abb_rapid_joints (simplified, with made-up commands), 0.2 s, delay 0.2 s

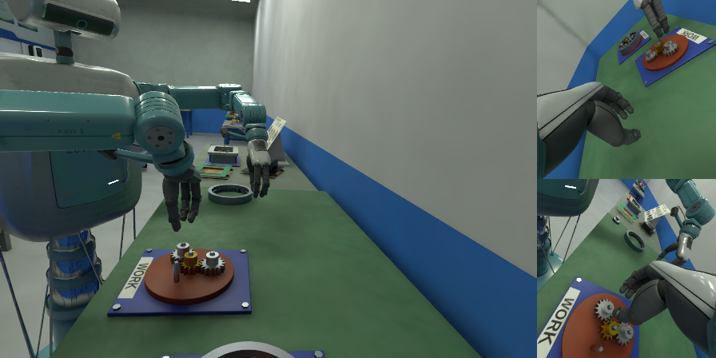R joints 93 30 -86 79 117 -71 -59, 505 -82 991, -1 -2 -100, -23 97 -1, 29, tips 15 25 124, 23 69 125, 6 68 125. L joints 107 52 -106 103 88 -43 8, 535 186 988, 0 1 -100, -71 70 0, 31, tips 15 -23 124, 24 -70 126, 6 -70 125. Torso joints 305. Base. Camera 857 -493 1231, -37 89 -27, 91 41 7
T_ROB_R: MoveAbsJ [93.0,30.2,-86.0,79.2,116.8,-71.4,-59.2], v10, fine, tool0;
T_ROB_R: g_MoveTo 28.9;
T_ROB_R: Set_thumb [14.6,24.7,124.2];
T_ROB_R: Set_index [23.4,68.6,125.2];
T_ROB_R: Set_middle [6.5,68.5,125.2];
T_ROB_L: MoveAbsJ [106.5,51.8,-106.1,103.0,88.4,-43.5,7.7], v10, fine, tool0;
T_ROB_L: g_MoveTo 31.1;
T_ROB_L: Set_thumb [14.6,-23.5,124.2];
T_ROB_L: Set_index [24.2,-69.8,125.8];
T_ROB_L: Set_middle [6.0,-69.5,125.4];
Set_torso [304.6];
Set_base [0.0,0.0,0.0];

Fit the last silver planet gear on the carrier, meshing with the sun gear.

T_ROB_R: MoveAbsJ [93.1,30.0,-86.0,79.2,116.7,-71.3,-59.0], v60, fine, tool0;
T_ROB_R: g_MoveTo 29.2;
T_ROB_R: Set_thumb [14.8,24.1,124.2];
T_ROB_R: Set_index [23.4,68.8,125.1];
T_ROB_R: Set_middle [6.0,69.1,124.7];
T_ROB_L: MoveAbsJ [106.5,52.1,-106.1,103.1,88.5,-43.4,7.5], v60, fine, tool0;
T_ROB_L: g_MoveTo 30.9;
T_ROB_L: Set_thumb [14.8,-23.7,125.0];
T_ROB_L: Set_middle [6.0,-69.6,125.4];
Set_base [-0.6,2.2,1.1];
